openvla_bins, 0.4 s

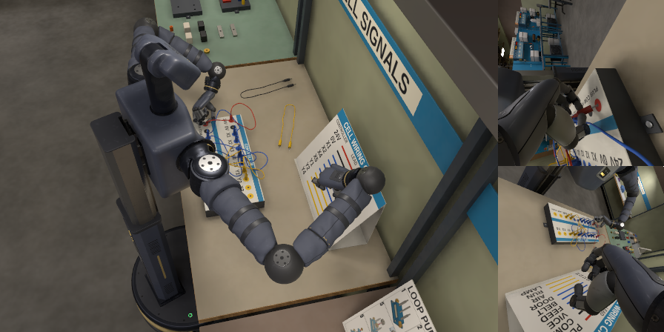R 245 80 1327, 14 41 90, -82 -47 34, 13, tips 18 27 107, 18 67 107, 7 43 74, -10 40 66, -22 39 60. L -172 -168 1791, 29 93 24, 89 -35 28, 1, tips 18 -35 106, 19 -55 108, 7 -45 62, -10 -43 56, -22 -42 50. Base. Camera 1385, 1 -61 -79

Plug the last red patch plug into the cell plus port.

128 128 128 128 128 128 35 128 128 128 128 128 128 128 128 128 128 128 128 128 128 128 126 124 129 99 140 117 0 129 127 127 129 130 127 128 128 128 128 128 128 128 128 128 128 128 128
